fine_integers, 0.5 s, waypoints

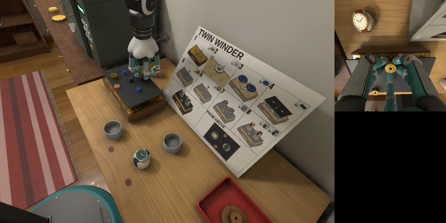R 582 283 96, 0 0 -100, -74 -67 0, 25, tips 0 -20 146, 21 -5 147, 12 17 146, -12 16 146, -20 -6 146. Camera 396 -240 505, 33 57 -76, 89 -45 5
58232,28307,9644,28719,-12728,-59,2511,0,-2043,14617,2069,-515,14661,1249,1694,14611,-1184,1636,14580,-1982,-607,14621

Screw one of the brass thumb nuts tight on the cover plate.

58147,28278,9608,30729,-6407,-70,3109,0,-2327,14579,2222,-728,14675,1401,1902,14582,-1386,1869,14653,-2297,-730,14591
